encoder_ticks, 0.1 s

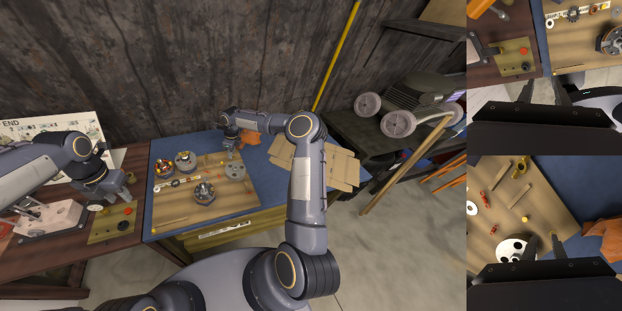R joints 8 53 29 69 -45 72 -25, 589 -162 61, -1 1 -100, 81 -59 -1, 29. L joints -9 3 -4 107 -21 72 -3, 372 254 205, 0 0 -100, -25 -97 0, 40. Torso joints 504. Base. Camera 49 -21 666, 65 -18 -74, -27 -96 0
2143,2656,2375,2833,1540,2872,1761,29,1946,2084,2000,3268,1814,2871,2014,40,504,0,0,2048

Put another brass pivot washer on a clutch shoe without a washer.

2146,2682,2360,2791,1539,2868,1772,29,1946,2084,2000,3268,1814,2871,2014,40,504,0,0,2048
